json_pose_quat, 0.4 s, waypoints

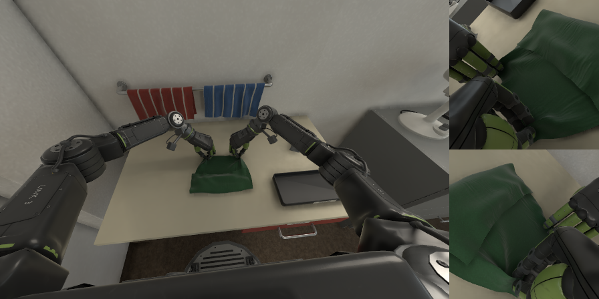R 512 -112 807, 0 0 -100, -15 99 0, 0, tips 15 39 124, 20 52 126, 4 50 125, -12 47 122, -28 49 109. L 523 38 796, 0 -2 -100, 20 98 -2, 0, tips 16 -43 122, 21 -57 125, 4 -57 125, -13 -53 122, -28 -55 109. Base. Head -6 50. Camera 100 -8 1357, 63 -6 -77, -10 -100 0
{"right": {"position": [0.512, -0.112, 0.807], "rotation": [0.000, 0.073, -0.997, -0.001], "gripper": 0.000, "thumb": [0.015, 0.039, 0.124], "index": [0.020, 0.052, 0.126], "middle": [0.004, 0.050, 0.125], "ring": [-0.012, 0.047, 0.122], "little": [-0.028, 0.049, 0.109]}, "left": {"position": [0.523, 0.038, 0.796], "rotation": [0.003, 0.098, 0.995, -0.012], "gripper": 0.000, "thumb": [0.016, -0.043, 0.122], "index": [0.021, -0.057, 0.125], "middle": [0.004, -0.057, 0.125], "ring": [-0.013, -0.053, 0.122], "little": [-0.028, -0.055, 0.109]}, "base": [0.000, 0.000, 0.000], "head": [-0.099, 0.880]}

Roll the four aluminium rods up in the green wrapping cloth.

{"right": {"thumb": [0.017, 0.059, 0.116], "index": [0.020, 0.039, 0.120], "middle": [0.004, 0.045, 0.122]}, "left": {"position": [0.522, 0.042, 0.805], "rotation": [0.003, 0.094, 0.995, -0.012], "thumb": [0.017, -0.056, 0.117], "index": [0.020, -0.046, 0.121], "middle": [0.004, -0.051, 0.123], "ring": [-0.013, -0.052, 0.122], "little": [-0.028, -0.054, 0.109]}, "head": [-0.097, 0.879]}
